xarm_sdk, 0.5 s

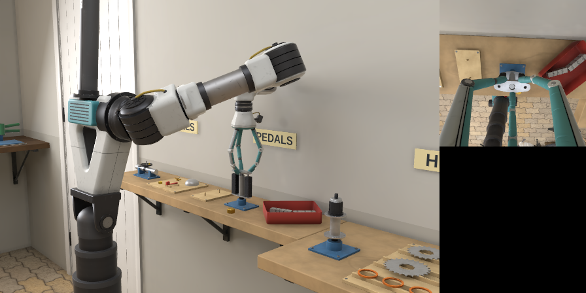R 500 -136 127, 0 0 -100, -51 -86 0, 33, tips 0 -22 199, 18 11 199, -22 12 199. Camera -689 -1216 469, 70 70 -16, 71 -71 0
arm.set_servo_cartesian([499.7, -136.4, 127.0, 179.9, -0.1, -30.5])
arm.set_gripper_position(160)
arm.move_thumb(0.0, -22.2, 198.6)
arm.move_index(17.5, 11.2, 198.7)
arm.move_middle(-22.5, 12.5, 199.2)

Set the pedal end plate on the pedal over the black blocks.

arm.set_servo_cartesian([499.9, -136.6, 117.1, 180.0, 0.1, -30.3])
arm.set_gripper_position(178)
arm.move_thumb(0.0, -24.3, 198.7)
arm.move_index(19.5, 12.3, 198.9)
arm.move_middle(-24.3, 13.8, 199.2)
